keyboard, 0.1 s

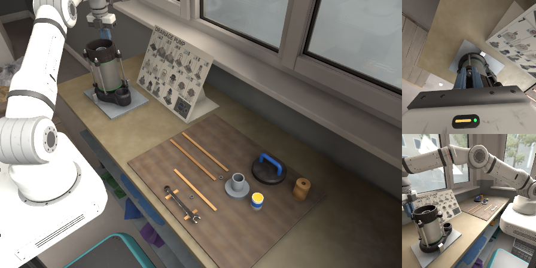R -428 571 1226, 0 100 1, 98 1 -20, 13. Base. Camera 809, 0 68 73, 100 1 0

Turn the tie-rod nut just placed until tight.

> r1 e5 x6
